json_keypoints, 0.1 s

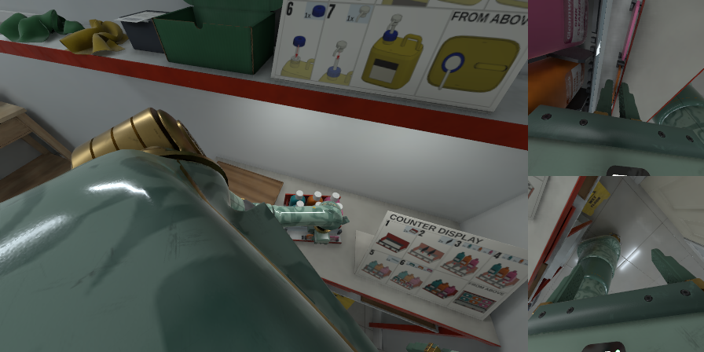R 326 -249 187, 0 0 -100, 0 -100 0, 110. L 376 169 55, 2 3 -100, -60 -80 -4, 12. Base. Head 57 51. Camera 54 63 791, 34 52 -78, 84 -55 0
{"right": {"points": [326.5, -249.2, 306.9, 326.4, -184.3, 186.9, 326.3, -314.3, 186.9]}, "left": {"points": [373.2, 165.3, 175.3, 366.0, 156.0, 54.8, 385.2, 181.7, 55.9]}, "base": [0.0, 0.0, 0.000], "head": [0.993, 0.899]}

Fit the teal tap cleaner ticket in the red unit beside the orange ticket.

{"right": {"points": [326.5, -249.3, 306.9, 326.4, -184.3, 186.9, 326.3, -314.3, 186.9]}, "left": {"points": [373.5, 165.1, 177.7, 366.3, 155.9, 57.2, 385.5, 181.5, 58.3]}, "base": [-0.1, 0.1, 0.000], "head": [0.992, 0.898]}
